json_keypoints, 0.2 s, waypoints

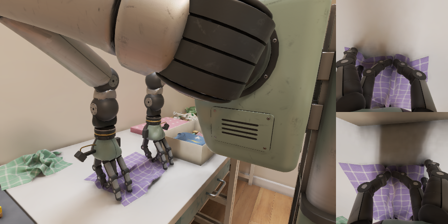R 415 -110 18, 0 -1 -100, -100 -1 0, 0, tips 0 -11 144, 23 78 145, 0 5 145, -23 78 145. L 420 114 18, 0 0 -100, 100 0 0, 0, tips 0 11 145, 23 -82 144, 0 -6 146, -23 -77 145. Base. Camera -16 452 352, 54 -82 -19, -83 -55 5
{"right": {"points": [415.0, -109.6, 137.7, 425.1, -110.3, 17.7, 405.1, -110.6, 17.7], "thumb": [0.0, -10.8, 144.2], "index": [23.0, 78.1, 144.7], "middle": [0.0, 5.4, 145.5], "ring": [-23.0, 78.1, 144.8]}, "left": {"points": [420.2, 113.1, 138.1, 429.7, 113.6, 18.1, 409.7, 113.5, 18.2], "thumb": [0.0, 10.5, 144.7], "index": [23.0, -81.6, 143.6], "middle": [0.0, -5.9, 146.5], "ring": [-23.0, -77.2, 145.0]}, "base": [0.0, 0.0, 0.000]}

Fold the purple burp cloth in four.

{"right": {"points": [414.8, -110.0, 134.9, 424.1, -110.8, 14.9, 404.1, -111.1, 15.0], "thumb": [0.0, 3.3, 137.6], "index": [23.0, 77.9, 144.7], "middle": [0.0, -15.0, 134.8], "ring": [-23.0, 77.4, 145.1]}, "left": {"points": [420.3, 113.1, 135.4, 429.2, 113.8, 15.3, 409.2, 113.7, 15.5], "thumb": [0.0, -4.7, 138.1], "index": [23.0, -77.8, 145.0], "middle": [0.0, 17.1, 134.0], "ring": [-23.0, -77.2, 144.9]}, "base": [0.0, -0.2, 0.000]}
